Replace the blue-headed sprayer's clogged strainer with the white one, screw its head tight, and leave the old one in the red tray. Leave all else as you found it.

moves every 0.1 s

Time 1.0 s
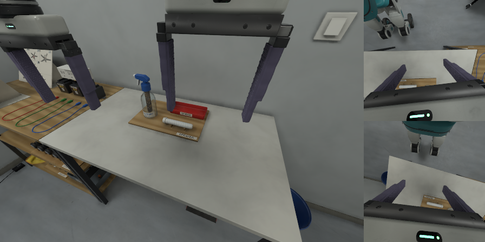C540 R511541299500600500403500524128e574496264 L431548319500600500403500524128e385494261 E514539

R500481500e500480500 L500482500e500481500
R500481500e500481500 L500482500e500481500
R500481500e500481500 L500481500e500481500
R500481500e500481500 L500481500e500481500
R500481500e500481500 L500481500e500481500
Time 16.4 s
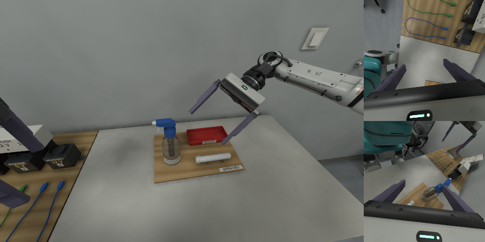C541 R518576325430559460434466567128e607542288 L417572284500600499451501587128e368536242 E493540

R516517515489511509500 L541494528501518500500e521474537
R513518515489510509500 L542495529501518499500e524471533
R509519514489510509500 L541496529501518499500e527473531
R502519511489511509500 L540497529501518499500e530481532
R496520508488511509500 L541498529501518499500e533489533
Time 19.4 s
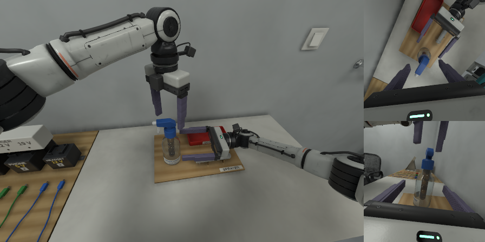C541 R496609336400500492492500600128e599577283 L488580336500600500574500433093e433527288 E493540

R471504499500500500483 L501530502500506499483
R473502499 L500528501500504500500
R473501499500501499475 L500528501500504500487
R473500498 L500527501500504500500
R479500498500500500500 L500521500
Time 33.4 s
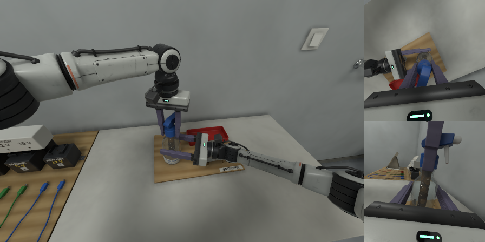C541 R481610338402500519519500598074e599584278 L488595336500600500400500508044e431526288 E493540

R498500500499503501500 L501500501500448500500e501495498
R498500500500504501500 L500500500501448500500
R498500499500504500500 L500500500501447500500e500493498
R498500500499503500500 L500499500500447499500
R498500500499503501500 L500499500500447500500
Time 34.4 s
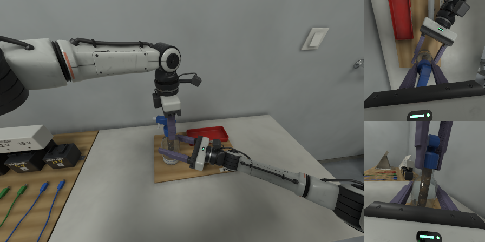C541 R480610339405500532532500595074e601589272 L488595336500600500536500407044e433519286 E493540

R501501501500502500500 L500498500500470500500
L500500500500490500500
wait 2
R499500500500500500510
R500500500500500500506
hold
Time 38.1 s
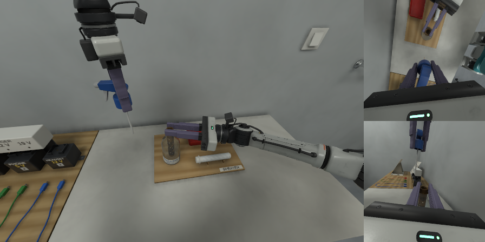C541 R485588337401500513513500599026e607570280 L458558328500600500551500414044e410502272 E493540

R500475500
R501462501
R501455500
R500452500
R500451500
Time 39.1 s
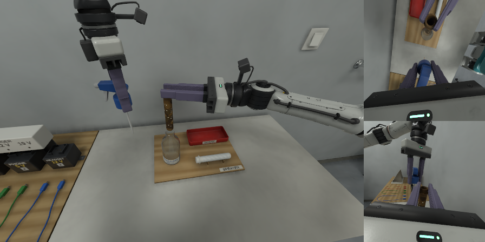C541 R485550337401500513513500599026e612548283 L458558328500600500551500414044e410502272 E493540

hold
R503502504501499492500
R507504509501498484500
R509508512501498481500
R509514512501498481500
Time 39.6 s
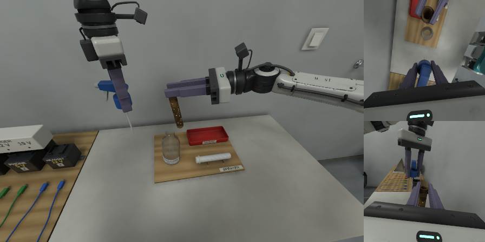C541 R488552340402518511510497599026e611536284 L458558328500600500551500414044e410502272 E493540

R510521512500498481500
R510528512500499481500
R510533512501499482500e484477507
R511535512501498482500e482480508
R512535512501498481500
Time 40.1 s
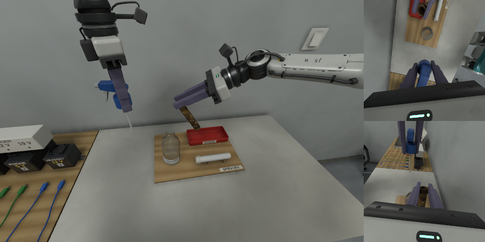C541 R494570347416554507504493600026e603523288 L458558328500600500551500414044e410502272 E493540

R511536512501498481500
R511536512501498481500
R512535512502499481500
R512534511502499482500
R512534511501498482500
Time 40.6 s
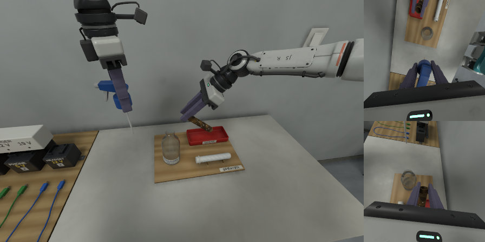C541 R501589354439579506497490599026e590518294 L458558328500600500551500414044e410502272 E493540

R513534512501498481500
R513534512501498481500
R513534512501498481500e470509511
R513533512501499482500e471515512
R513532512502499482500e470516511
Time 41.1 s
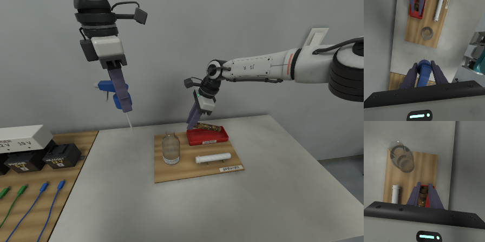C541 R508608360471596505490492599026e574521300 L458558328500600500551500414044e410502272 E493540

R513532512502498482500e468519510
R511531511501498484500e471523507
R509530509501499487500e476524505
R507528506501499491500
R504526503501499494500
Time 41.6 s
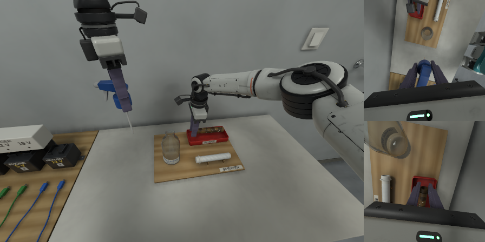C541 R513623365494600506486493599026e559533303 L458558328500600500551500414044e410502272 E493540

R502525501
R500523501501500499516
R500513501
R500504500
hold
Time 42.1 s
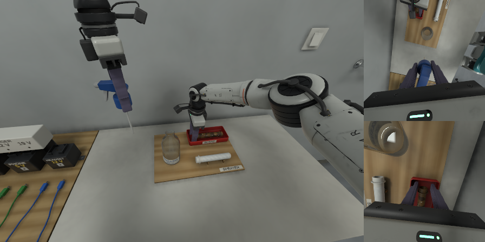C541 R513632366497600507485493599042e557539304 L458558328500600500551500414044e410502272 E493540

hold
hold
hold
hold
hold
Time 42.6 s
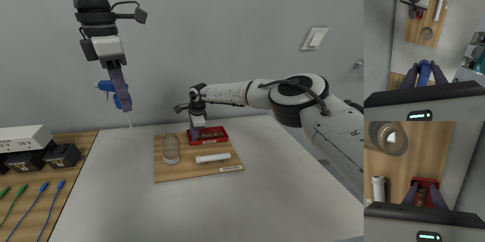C541 R513632366497600507485493599042e557539304 L458558328500600500551500414044e410502272 E493540

hold
hold
hold
hold
R500497500
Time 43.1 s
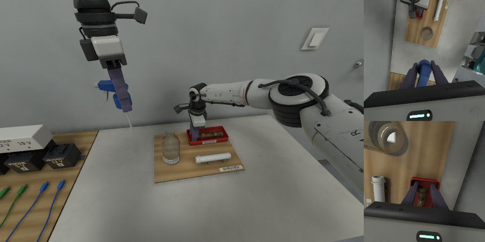C541 R513632366497600507485493599042e557539304 L458558328500600500551500414044e410502272 E493540

R500484499
R500470498499500500503
R500469492
R500476482499500500509
R501486470498500499500
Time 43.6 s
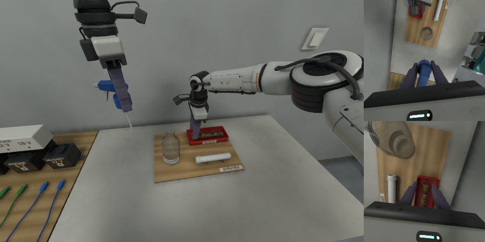C541 R513619360497600506485494599051e562529303 L458558328500600500551500414044e410502272 E493540

R502493460497500499507
R501497454497500499500e523485495
R502499453497500498506
R501499453497500498500
R501499457497500499500
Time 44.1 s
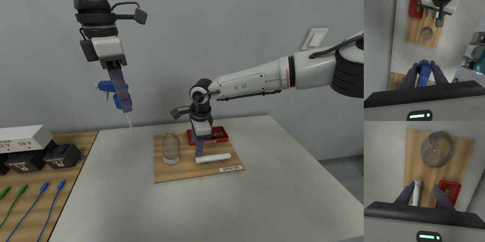C541 R514618335500600502485498599064e573519300 L458558328500600500551500414044e410502272 E493540

R501499473
R501500491
hold
hold
R499512500499500500494
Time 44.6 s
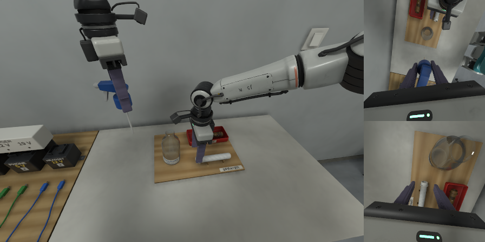C541 R514618330500600500485500599064e575518299 L458558328500600500551500414044e410502272 E493540

R499524501499500500489
R500527502
R500523501500500500490
R499520500
R500518500e502517503
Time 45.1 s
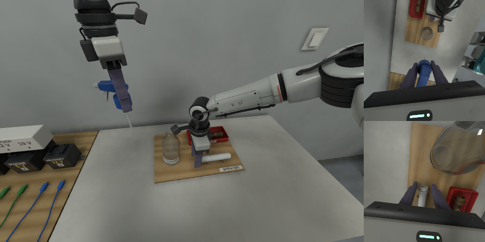C541 R514631331500600499485501599048e572525301 L458558328500600500551500414044e410502272 E493540

R500511500e503513502
Re502503500
R500500500501500500500
R500500500501500500460
R500500500500500500460
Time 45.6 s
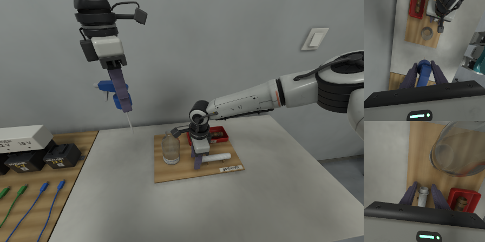C541 R514633331500600500485500599048e573528302 L458558328500600500551500414044e410502272 E493540

R500500500500500500460
R500500500
R500500500500500500472
hold
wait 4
R500485500
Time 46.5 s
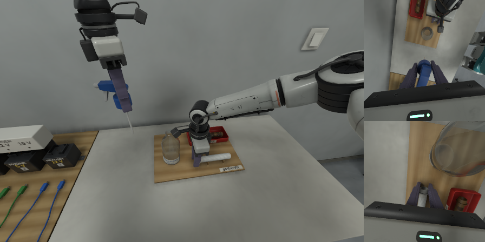C541 R514633331500600500485500599027e573528302 L458558328500600500551500414044e410502272 E493540

R499471500500500501500
R496466500500500505500
R493468501499501509500
R490469502499502513500 L500500500
R488470502499502516500
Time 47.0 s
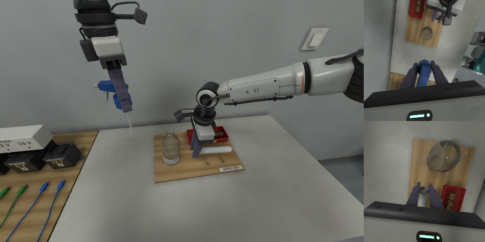C541 R511616331487599500487498599027e582522298 L458558328500600500551500414044e410502272 E493540

R487469502500503518500
R487468502500503518500
R487468502499502517500
R488469502499502517500
R488468502500502518500
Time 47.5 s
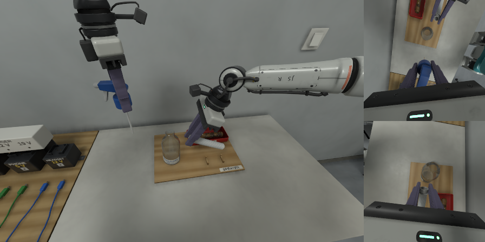C541 R504598332455589501493495600027e597524292 L458558328500600500551500414044e410502272 E493540

R488467502500502518500e520505489
R488468502499503518500
R488467503499503517500
R488467503500502517500
R488466502500502518500
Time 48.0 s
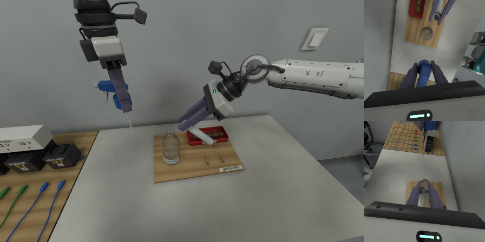C541 R497580334428569504499494600027e606529287 L458558328500600500551500414044e410502272 E493540

R489466502500502518500
R489466502500502518500
R489466502500503518500
R490466503500503518500
R490468503500502518500
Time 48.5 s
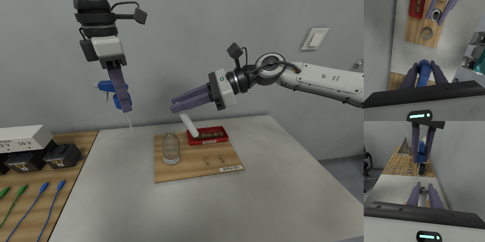C541 R491561335409541508506495600027e612536284 L458558328500600500551500414044e410502272 E493540

R490473502499502518500
R490480502499502518500
R491486502500502518500
R491492502500502518500
R492496503500502516500
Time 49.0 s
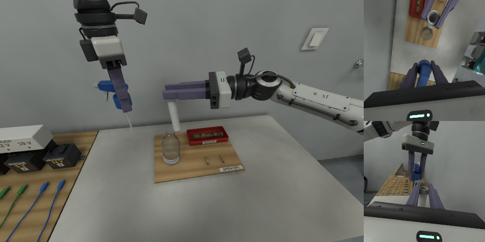C541 R486551336401509511511499599027e612551283 L458558328500600500551500414044e410502272 E493540

R496498502500502510500
hold
hold
hold
R499509500e500501500
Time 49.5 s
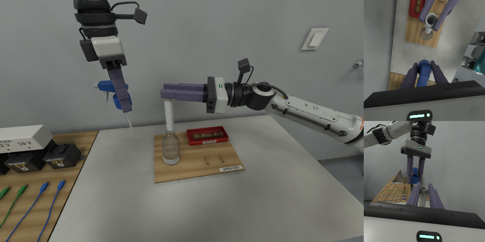C541 R485550337401500513513500599027e611557282 L458558328500600500551500414044e410502272 E493540

R500517500
R500522500
R500526500
R500532500
R500537500
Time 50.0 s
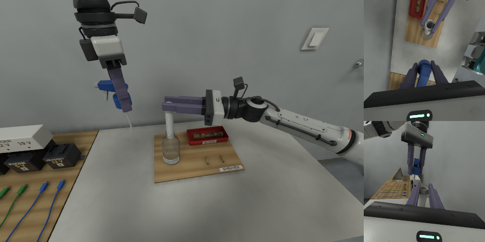C541 R485563337401500513513500599027e610564281 L458558328500600500551500414044e410502272 E493540

R500540500
R500540500
R500537499
R500533499
R500525500e495510497
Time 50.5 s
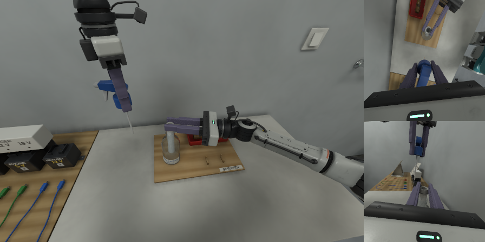C541 R485584337401500513513500599027e607577277 L458558328500600500551500414044e410502272 E493540

R500518500500500500531
R500510500
hold
hold
hold
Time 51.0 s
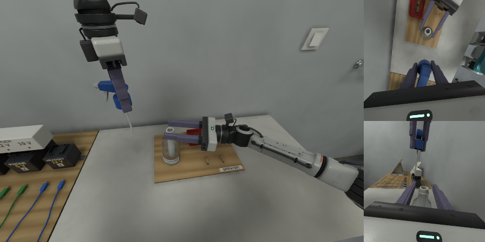C541 R485589337401500513513500599058e606579276 L458558328500600500551500414044e410502272 E493540

hold
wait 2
R500502500500500500518
R500505500500500500536 L502500501
R499507500 L515500504
R498509500500499500540 L528500507
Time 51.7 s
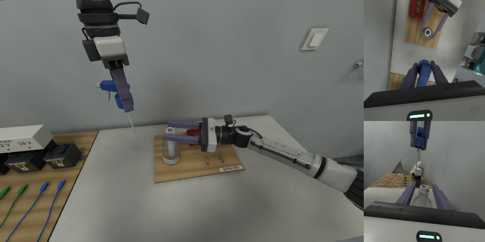C541 R485591337401500513513500599061e605580276 L461558329501600500551500414044e412502273 E493540

R498514500500497500539 L534500509
R496519499500495500500 L535500509
R494524498500493500500 L534500509
R492528498500492500500 L534500509
R492531499500492499500 L534500509
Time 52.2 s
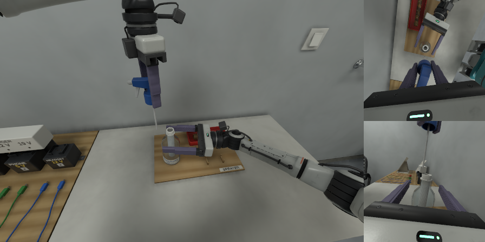C541 R482602336400499502502500600100e597585279 L480558334500600500551500414044e430503279 E493540

R492529499500492499500 L532500508e536503505
R495517499500495500500 L519500505e522500501
L506500502
hold
R500500500500500499460
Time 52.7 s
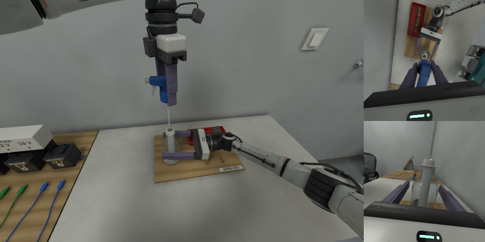C541 R480610336400500494494500600100e589587281 L489558336500600500551500414044e440504280 E493540

R500500501500500500460
R500500500500500500460
R500500500500500500460
R500500500500501500460
R500500500500501500490
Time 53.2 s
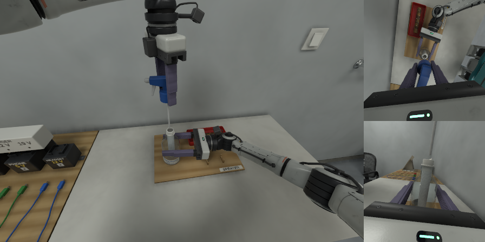C541 R480610336400500495495500600074e589587281 L489558336500600500551500414044e440504280 E493540

R500500500500500500490
R500500500500499500490
hold
hold
hold
hold
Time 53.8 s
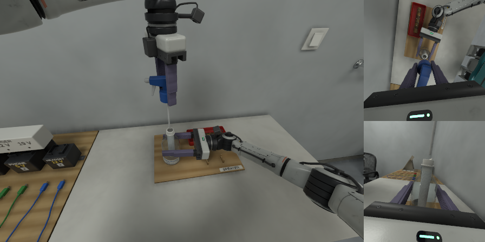C541 R480610336400500494494500600074e589587282 L488558336500600500551500414044e440504280 E493540

L500510500
L500521501
L499529501
L500534500
L500538500
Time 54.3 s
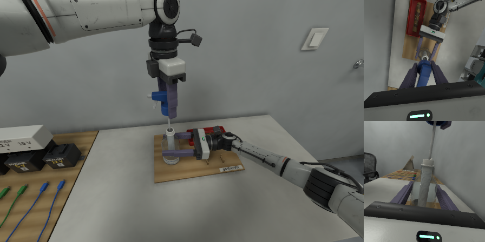C541 R480610336400500494494500600074e589587282 L488572336500600500551500414044e436509283 E493540

L500540500e494512505
L500538500e495512505
L500534500e496514505
L500527500
L500521500
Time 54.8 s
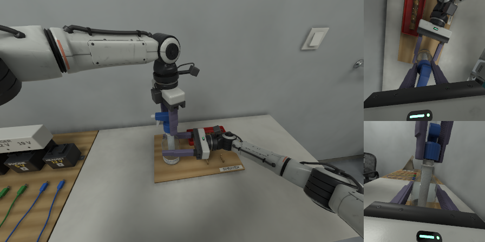C541 R480610336400500494494500600074e589587281 L488591336500600500552500414044e434516285 E493540

L500516500
L500513500
L500509499
hold
hold
L498505500
